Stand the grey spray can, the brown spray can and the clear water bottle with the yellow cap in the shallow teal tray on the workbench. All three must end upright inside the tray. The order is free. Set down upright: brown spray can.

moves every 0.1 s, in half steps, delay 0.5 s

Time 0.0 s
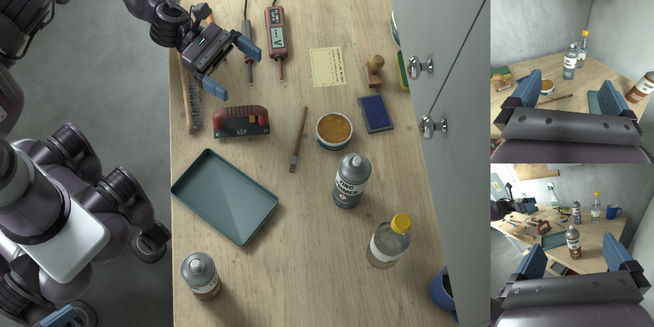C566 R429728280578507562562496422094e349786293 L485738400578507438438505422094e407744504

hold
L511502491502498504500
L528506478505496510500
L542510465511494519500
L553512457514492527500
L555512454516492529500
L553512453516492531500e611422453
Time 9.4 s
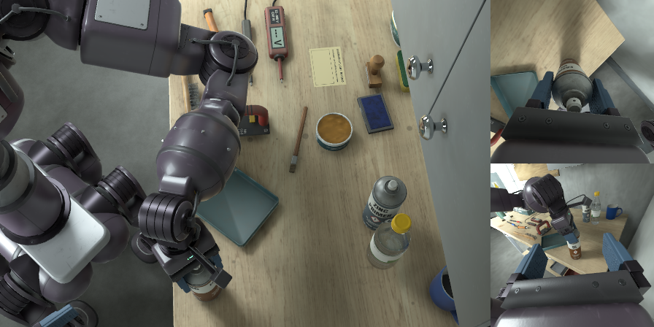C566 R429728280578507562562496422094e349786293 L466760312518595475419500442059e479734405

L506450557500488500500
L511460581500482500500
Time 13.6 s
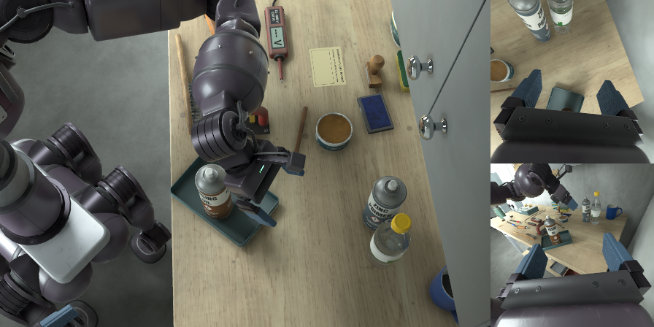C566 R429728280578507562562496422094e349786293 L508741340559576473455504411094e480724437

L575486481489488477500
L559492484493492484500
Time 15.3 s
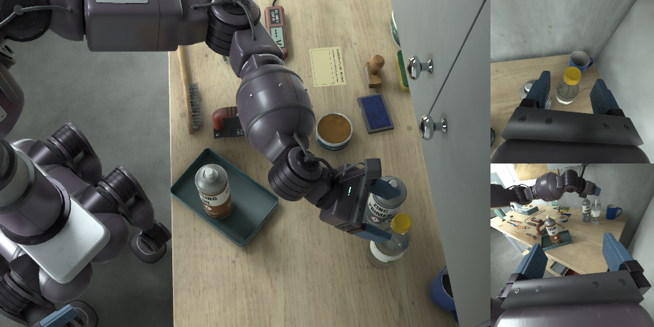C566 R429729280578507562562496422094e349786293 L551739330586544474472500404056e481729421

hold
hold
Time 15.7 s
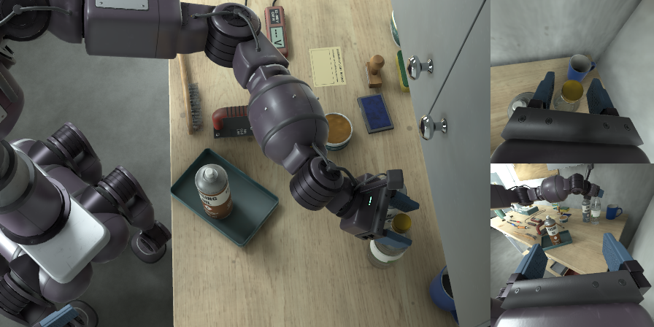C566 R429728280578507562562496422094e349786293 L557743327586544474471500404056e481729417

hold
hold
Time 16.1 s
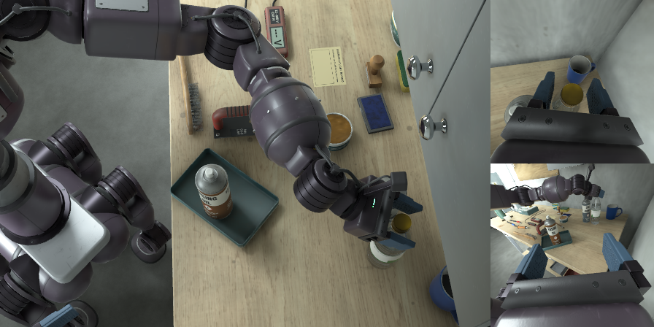C566 R429728280578507562562496422094e349786293 L558743327586544474471500404056e481729416

hold
L500500498500500500492
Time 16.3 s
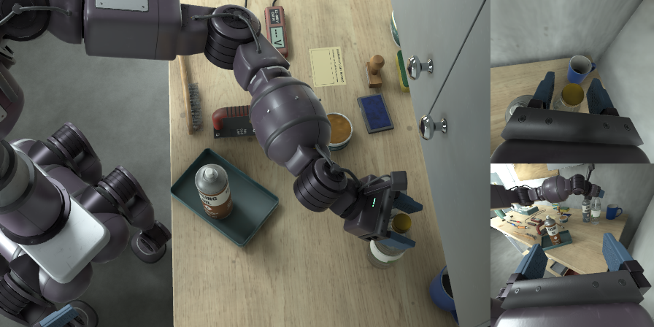C566 R429728280578507562562496422094e349786293 L558743327586544474471500404042e481729417

hold
L500500500
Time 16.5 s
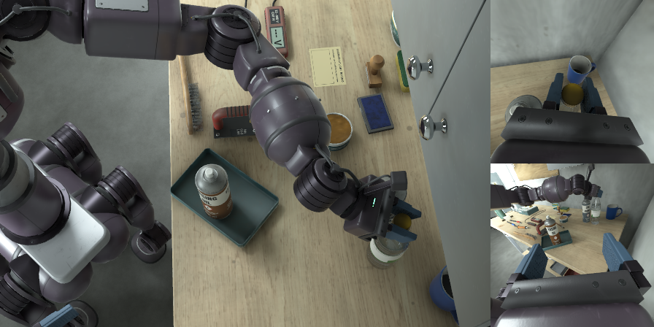C566 R429728280578507562562496422094e349786293 L558743327586544474471500404031e481729417

hold
L500498500
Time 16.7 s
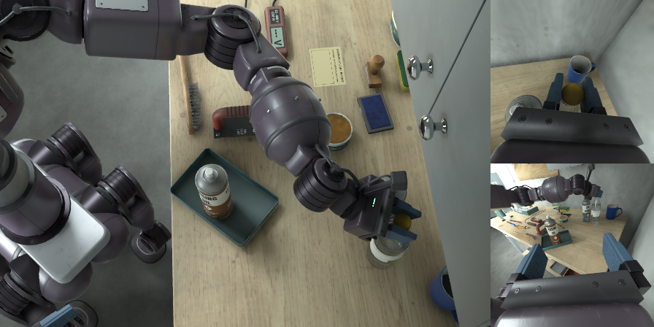C566 R429728280578507562562496422094e349786293 L558743327586544474471500404031e481729417

L494484498
L482466495
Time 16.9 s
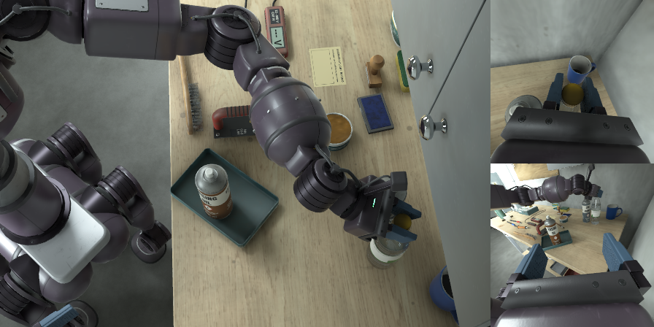C566 R429728280578507562562496422094e349786293 L558743327586544474471500404030e481729416

L460450493500508498500
L438448492500520498500
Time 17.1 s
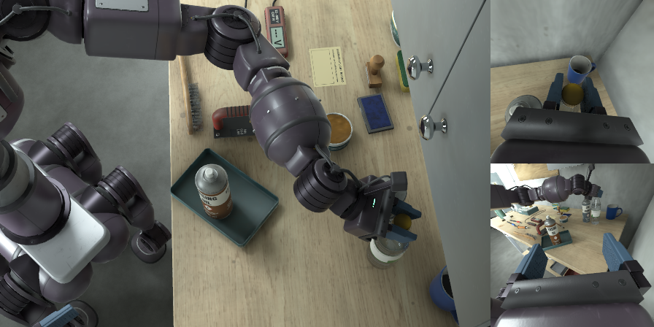C566 R429728280578507562562496422094e349786293 L558743327586544474471500404030e481729416

L422452497498528500500
L408460500498532502500
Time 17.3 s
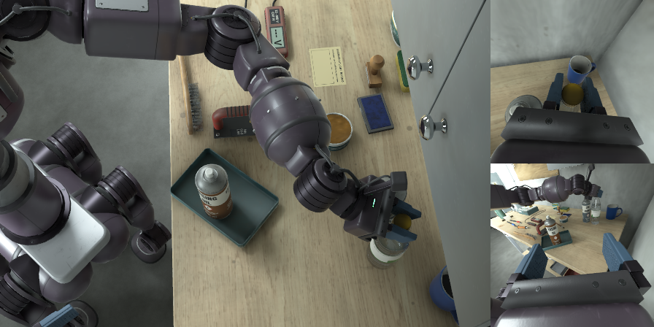C566 R429729280578507562562496422094e349786293 L558743327586544474471500404030e481729417

L403470510500536500500
L404480522500538500500e491486578
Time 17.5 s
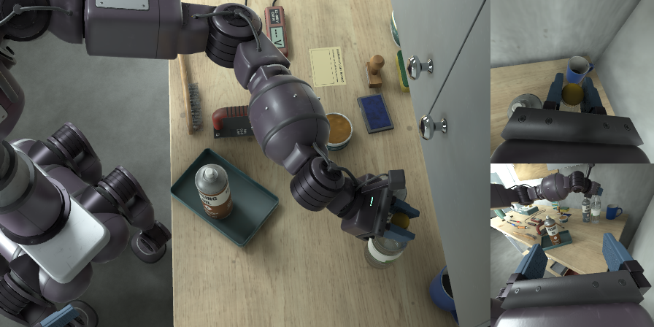C566 R429728280578507562562496422094e349786293 L554738326585544472469500405030e481727418

L412492534500538500500e484484585
L415500540500538500500
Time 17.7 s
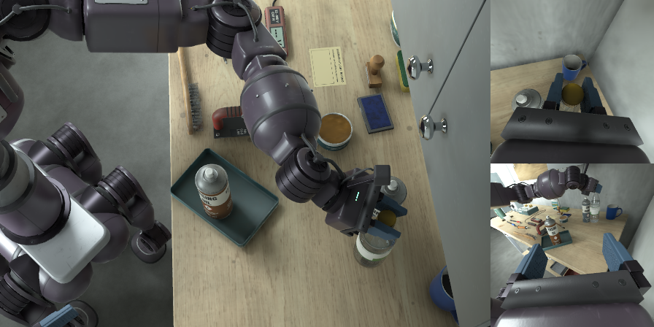C566 R429728280578507562562496422094e349786293 L546733325582543463459500409030e481725424

L419502547500538500500
L420510555500536500500
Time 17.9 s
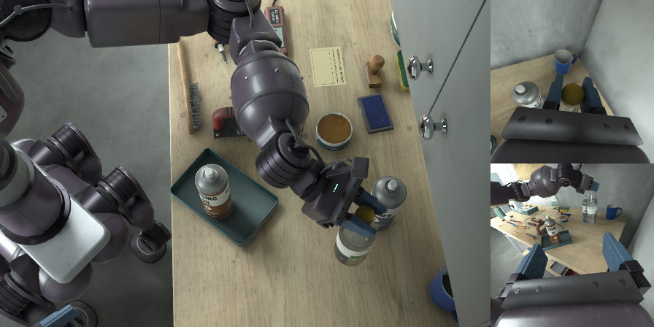C566 R429728279578507562562496422094e349786293 L535729326577543453448500415030e481723431

L422514559500536500500
L422516559500536500500
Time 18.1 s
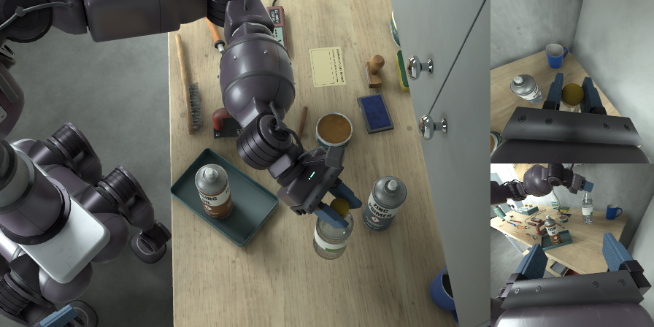C566 R429729280578507562562496422094e349786293 L525729329569544443436500423030e479722440

L424514551500532500500
L433510542500524500500
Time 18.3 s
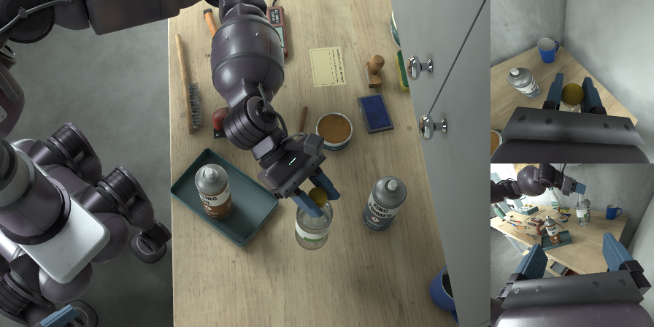C566 R429728280578507562562496422094e349786293 L516729334560544433426500433030e476718450

L448506529500518500500
L463504518498512500500
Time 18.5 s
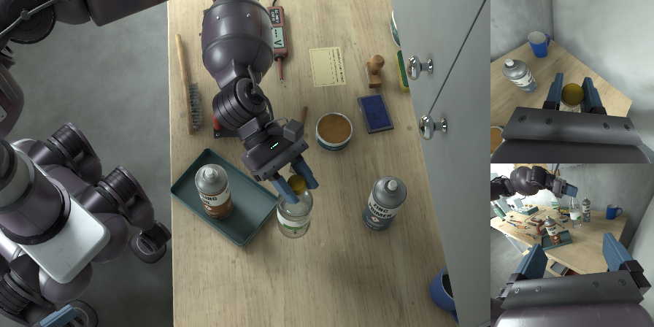C566 R429729280578507562562496422094e349786293 L507731340551544426418500443030e472712460

L482502507
L494500502500502500500
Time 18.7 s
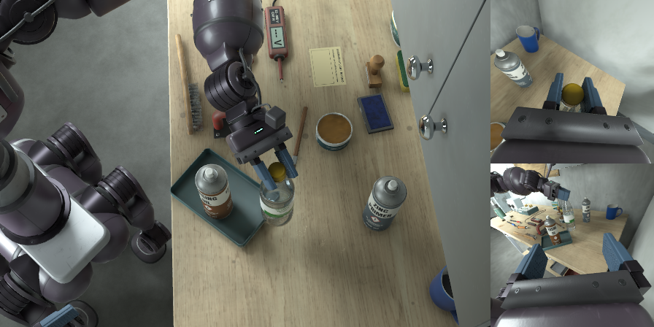C566 R429728280578507562562496422094e349786293 L499733346542544420411500453030e468706468

hold
hold
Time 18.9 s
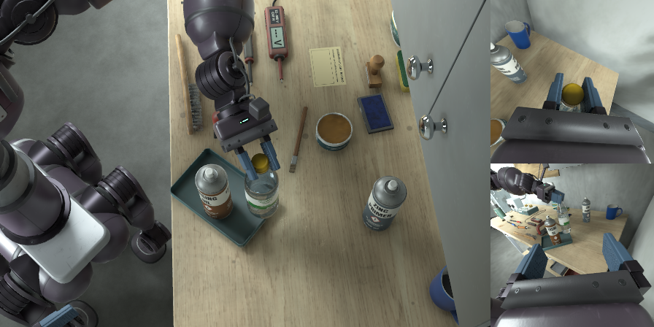C566 R429728280578507562562496422094e349786293 L493733349536544418409500460030e465701472

hold
L496510500
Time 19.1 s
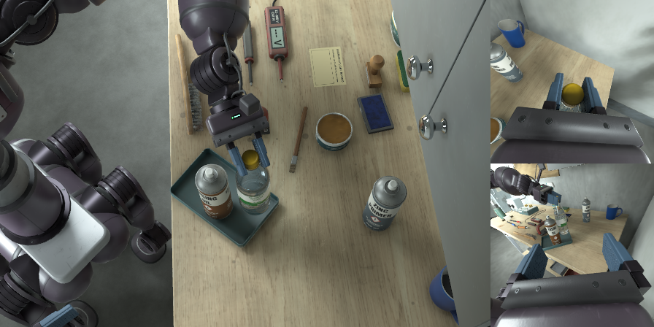C566 R429728280578507562562496422094e349786293 L490734350534543417408499462030e464700473

L494522498
L492526495
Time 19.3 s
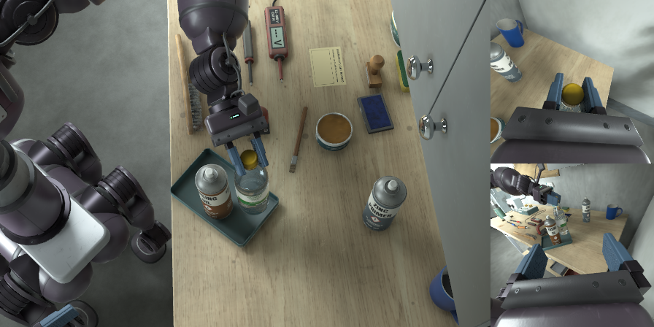C566 R429729280578507562562496422094e349786293 L490734350534543417407500462030e464700473

L494524498
L496520500
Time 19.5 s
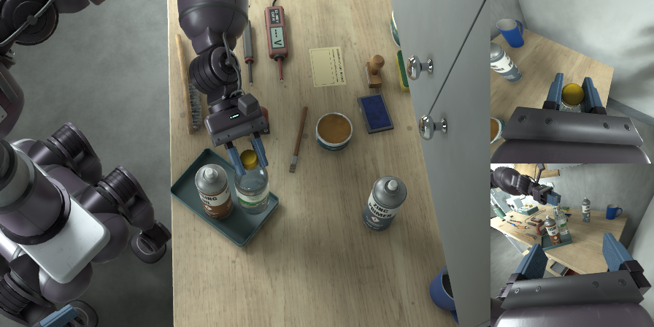C566 R429728280578507562562496422094e349786293 L490734350534543417407500462030e464700473

L500516500
L500512500
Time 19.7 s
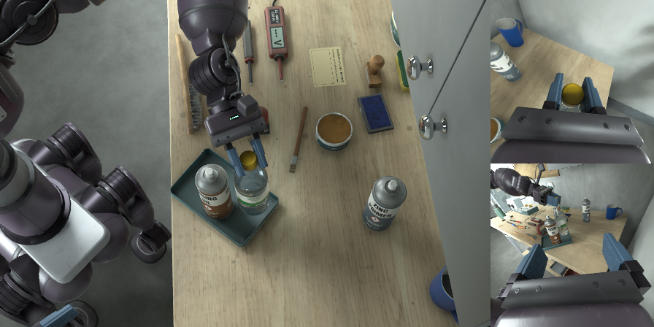C566 R429728280578507562562496422094e349786293 L489737350534543417407500462030e464702473

L500510500500500500530
hold
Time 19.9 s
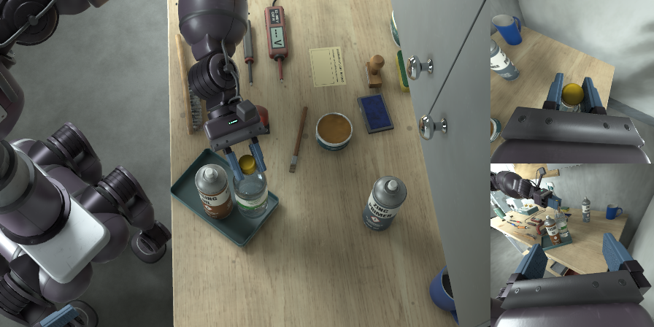C566 R429729280578507562562496422094e349786293 L489739350534543417407500462030e465705473

hold
L500502500
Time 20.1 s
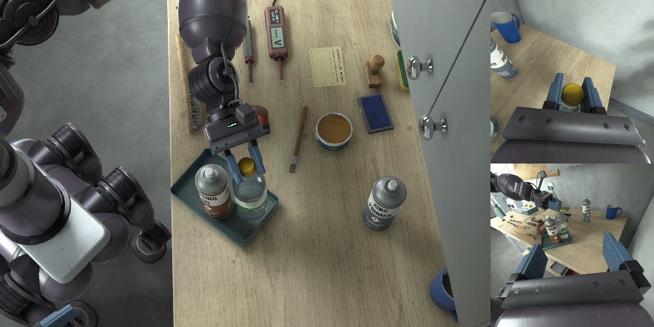C566 R429728280578507562562496422094e349786293 L489741349534543416407500462030e465707473

hold
hold
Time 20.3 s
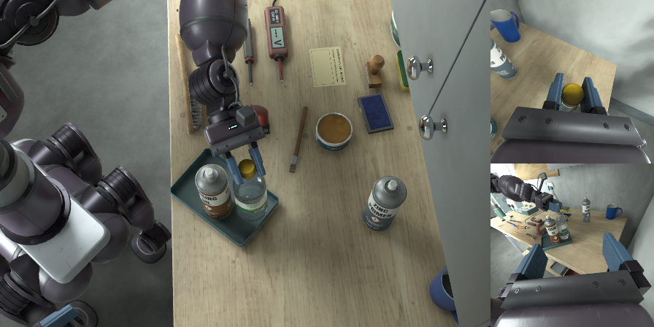C566 R429728280578507562562496422094e349786293 L489742349534543416407500462030e465708473

hold
hold
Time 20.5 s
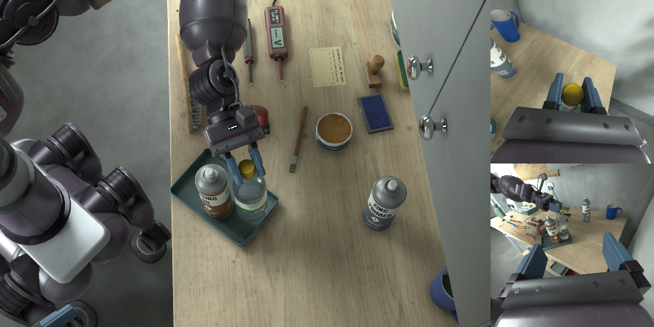C566 R429728280578507562562496422094e349786293 L489742349534543416407500462034e465708473

L493486518
L488468533500498500500
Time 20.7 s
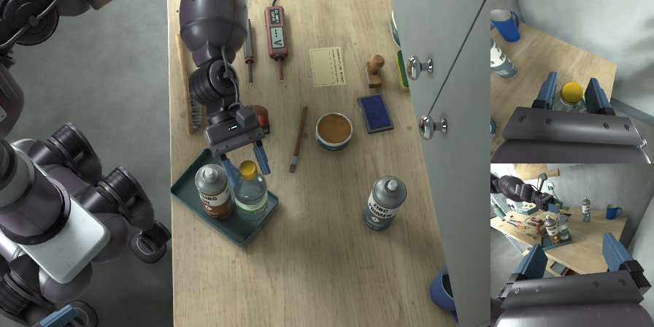C566 R429729280578507562562496422094e349786293 L489743349534543416407500462061e465708473

L496446528502496502500
L513436511504490506500
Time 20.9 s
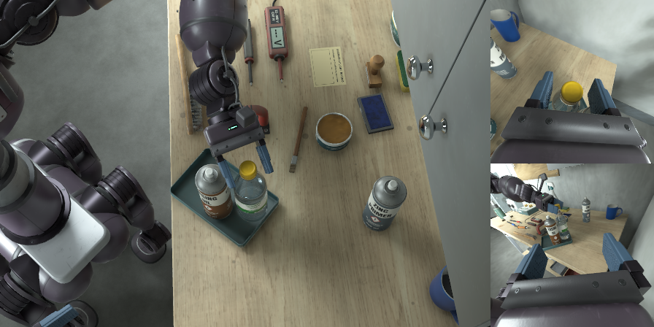C566 R429729280578507562562496422094e349786293 L489743349534543416407500462060e465708473

L543454493507480511500e511480483
Re502500500 L563482484511474513534e528526466
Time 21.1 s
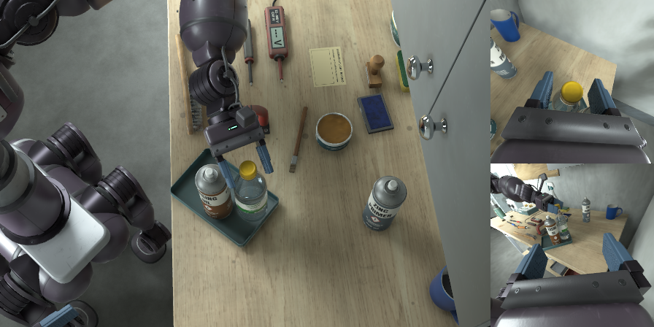C566 R429729280578507562562496422094e349786293 L488742351534543417407500462060e464706474

L567506482513472515500
L567520484515470517500
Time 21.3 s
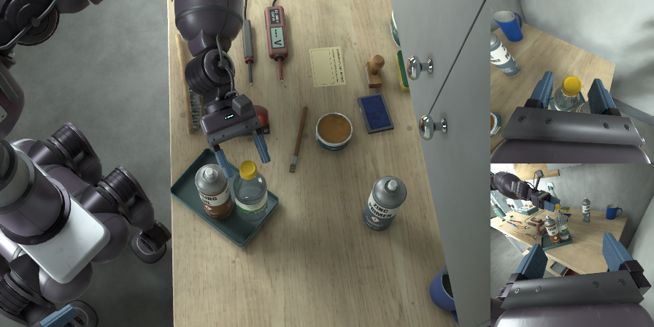C566 R429728280578507562562496422094e349786293 L487736354535544417408499461060e461698476

L565518490513470515500
L556524498513470515500
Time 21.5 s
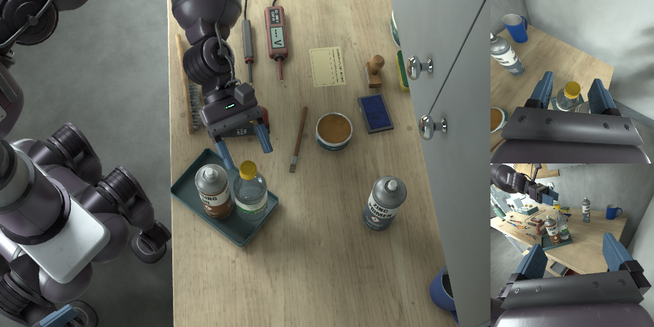C566 R429729279578507562562496422094e348785294 L492730354539547421411497454060e462695475

L556528498513468515500
L558530496513468515500
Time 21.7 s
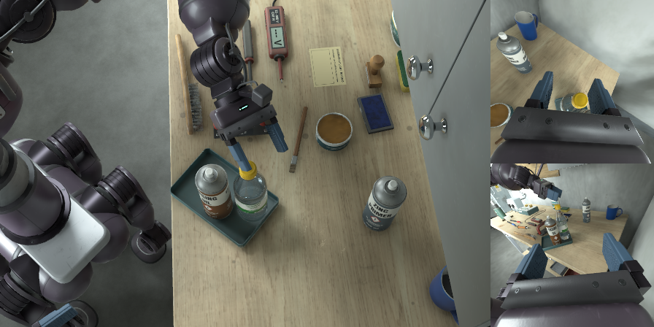C566 R429729280578508562562497422094e349786293 L499731352544554428417495445060e466700470

L556528500513470515500
L554526502513470515500
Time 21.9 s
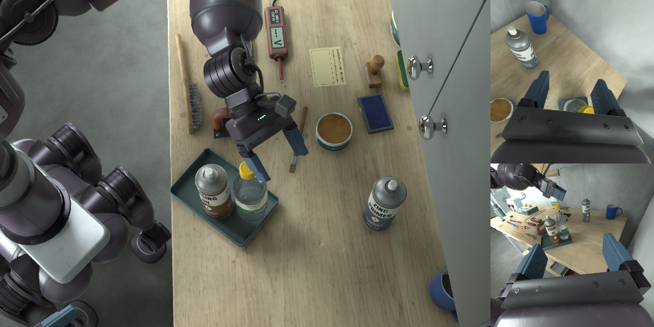C566 R429728279578507562562496422094e349786293 L506733351549560436424493435086e469704466

L554528502513470515500
L556530500513470515500
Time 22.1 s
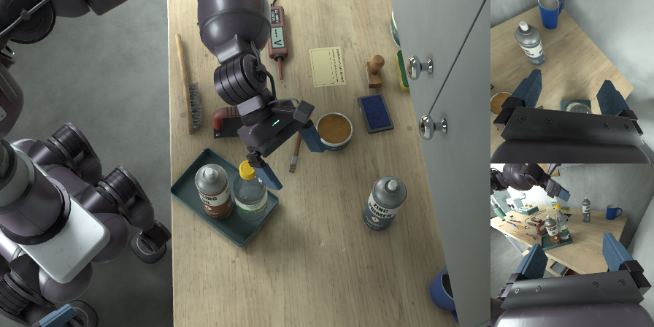C566 R429728280578507562562496422094e349786293 L513736351552566445433492427094e472707461

L558530500513470515500
L558528498513472515500
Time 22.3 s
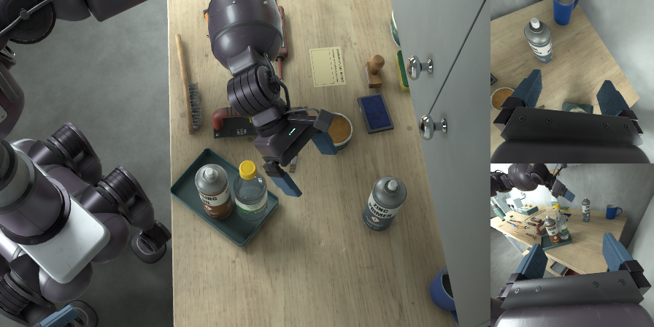C566 R429729280578507562562496422094e349786293 L519739351554571455442492419094e475710456

L557524494511474513500
L551518491509478511500
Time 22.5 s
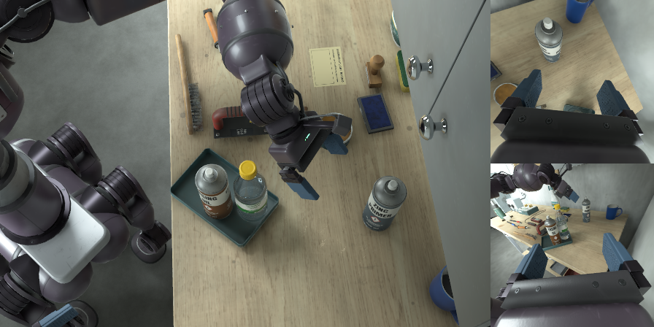C566 R429728280578507562562496422094e349786293 L525742351554576465452493412094e477712450

L539510493507484509500
L529502492504488504500
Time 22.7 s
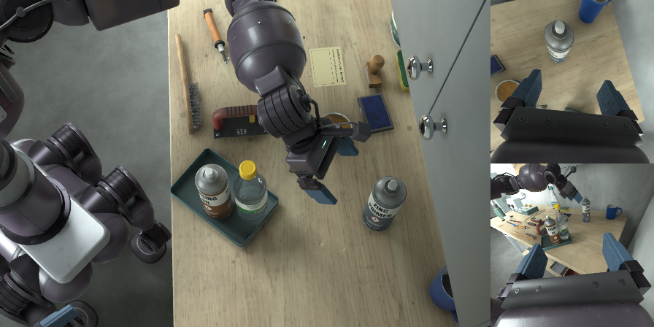C566 R429728280578507562562496422094e349786293 L532746351553581474463495407094e479714444

L516500495502494502500
hold
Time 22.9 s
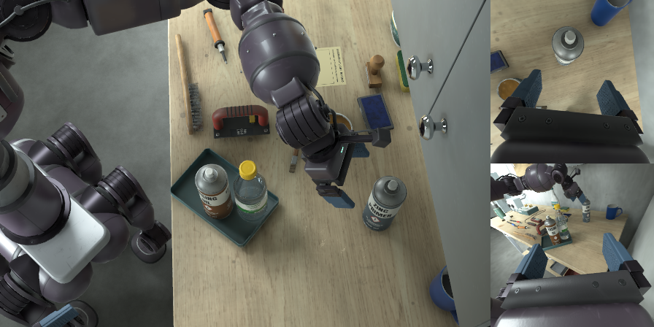C566 R429728280578507562562496422094e349786293 L538748351550585483473497404094e481716437

L500500500
hold
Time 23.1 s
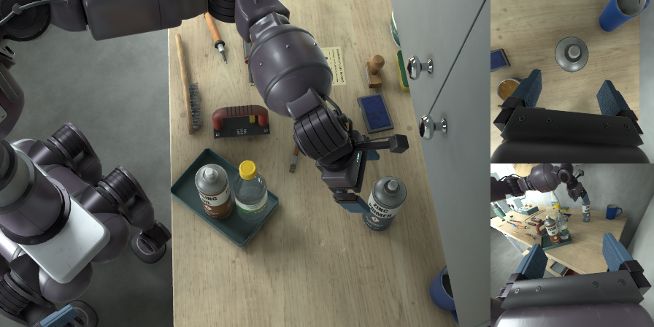C566 R429729280578507562562496422094e349786293 L543750350548587489479499402094e482716432

L502502498500500500490
L516518499502500506500
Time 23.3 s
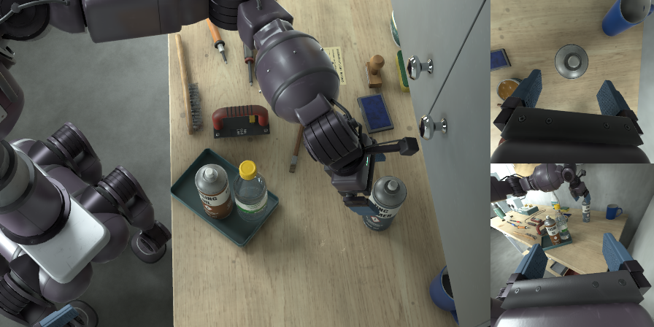C566 R429728280578507562562496422094e349786293 L545750349547588491482500402094e482716429

L530534498503500514500
L534540496505500516500
L532536496503500514500
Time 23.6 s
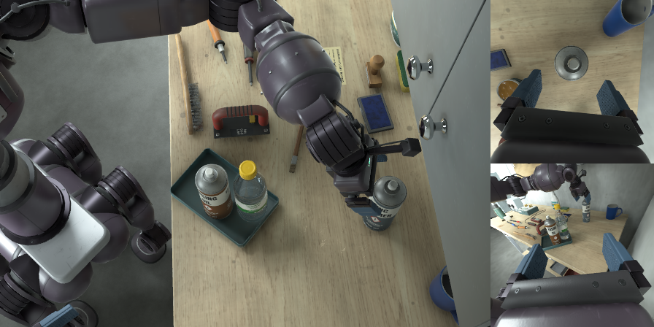C566 R429728280578507562562496422094e349786293 L545750349547588491482500402094e482716429

L526528498501500508500
L520518497
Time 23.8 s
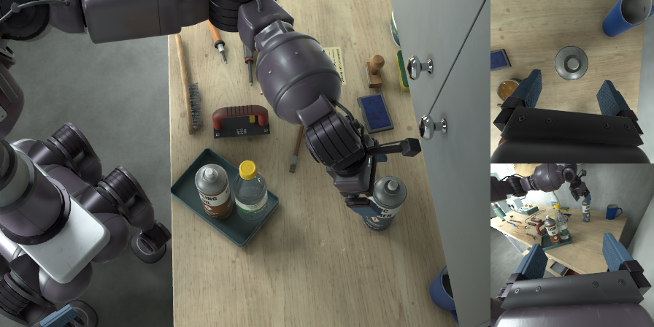C566 R429728280578507562562496422094e349786293 L545750349547588491482500402094e482717427

L510510499
L502504500500500500500
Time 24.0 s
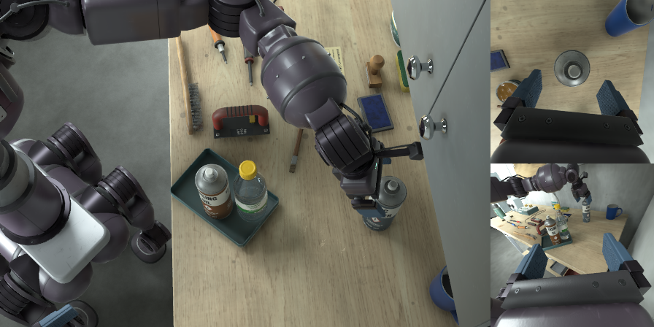C566 R429728280578507562562496422094e349786293 L549755349541591492482500402084e483718423

hold
L500500500500500500465
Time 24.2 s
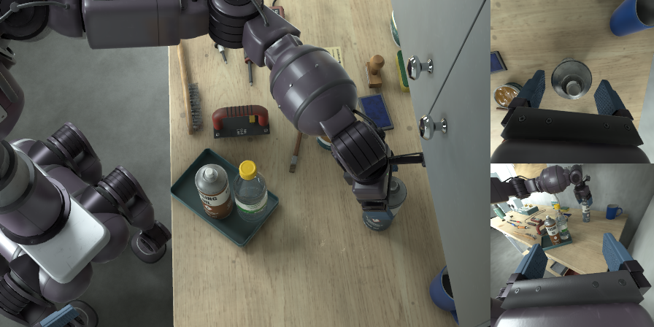C566 R429729280578507562562496422094e349786293 L553759349536593493482500402084e483720419

hold
hold
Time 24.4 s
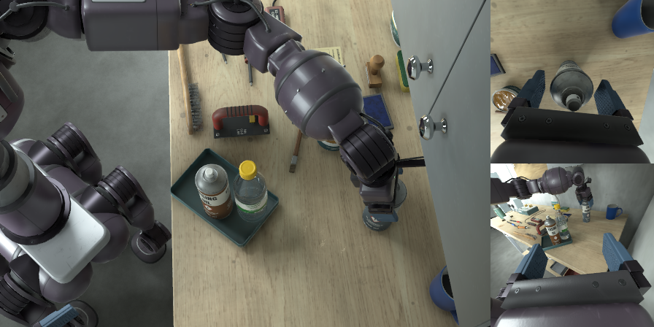C566 R429728280578507562562496422094e349786293 L554760348536593494482500402084e483720417

hold
hold
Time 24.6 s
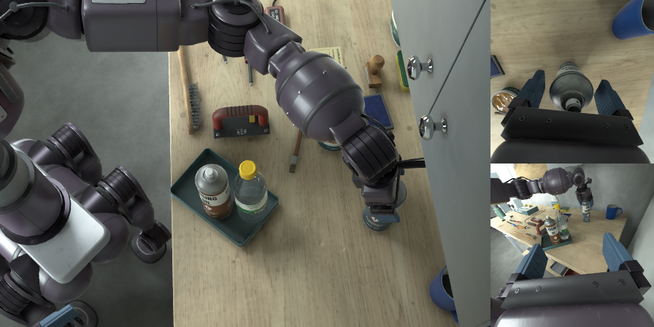C566 R429728280578507562562496422094e349786293 L554761348536593494482500402084e483720417

hold
hold
hold
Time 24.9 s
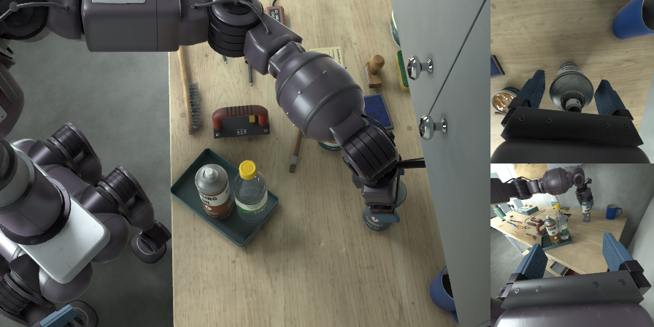C566 R429728280578507562562496422094e349786293 L554761348536593494482500402082e483720417

hold
hold
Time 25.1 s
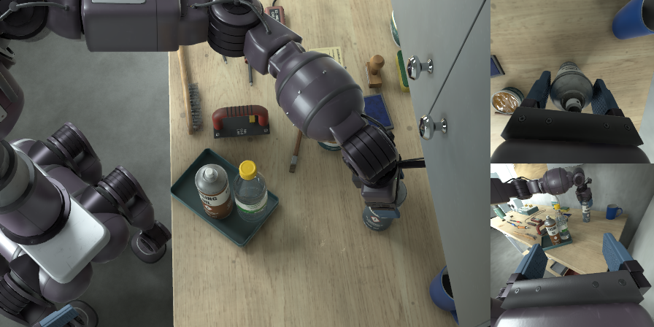C566 R429728280578507562562496422094e349786293 L554760348536593494482500402060e483720417

L490484501
L478466505500502500500
L457454511500508500500
L435454518500516500500
L418462529500524500500
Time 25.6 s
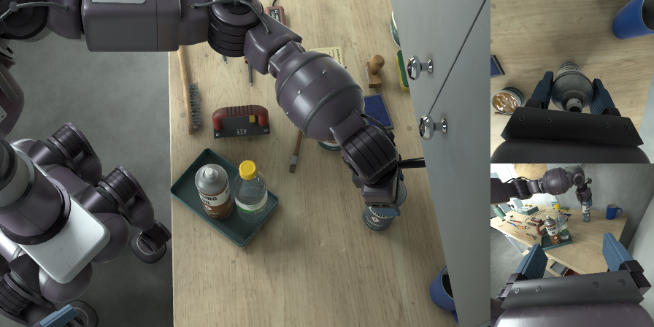C566 R429728280578507562562496422094e349786293 L554760348536593493482500402060e483720417

L407468538500528502500
L401476546500532502500
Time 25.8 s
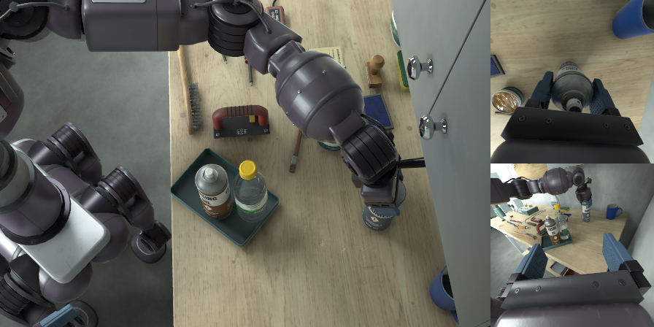C566 R430729280578507562562496422094e349786293 L553759348536593494481500402060e483719420

L401482547500534500500
L402490552500536500500
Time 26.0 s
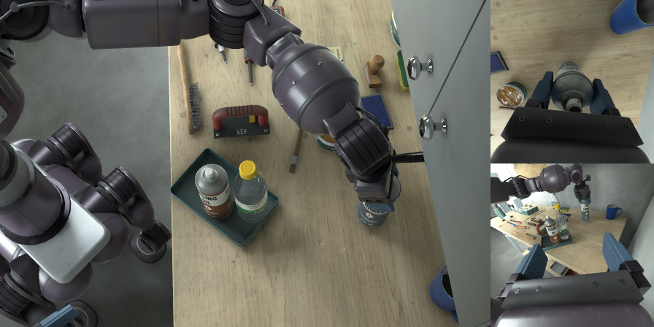C566 R429728280578507562562496422094e349786293 L547754350536593492477501403060e482717426

L404494554500538500500
L402496554500538500500
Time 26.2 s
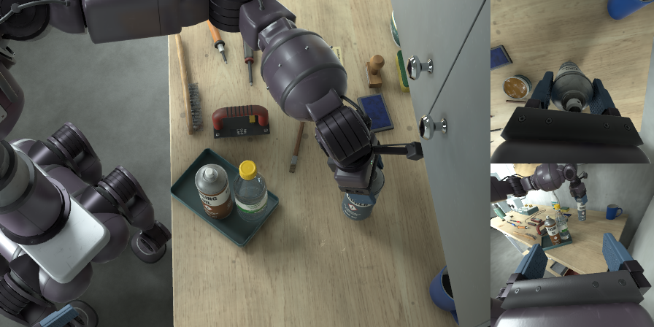C566 R429729280578507562562496422094e349786293 L538750353535593489468500405060e481715436

L400500551500536502500
L399504545500536502500
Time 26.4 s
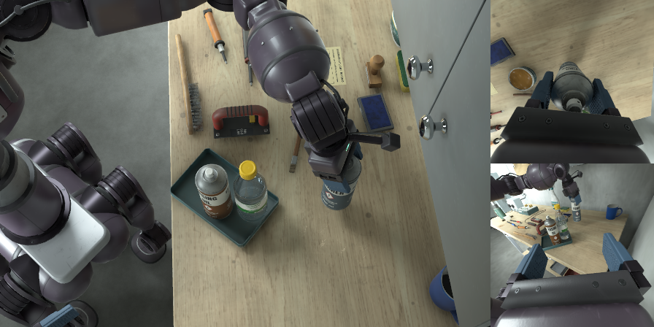C566 R429728280578507562562496422094e349786293 L527748358533593485457500410060e478712447

L397506537500536500500
L394510523500534500500
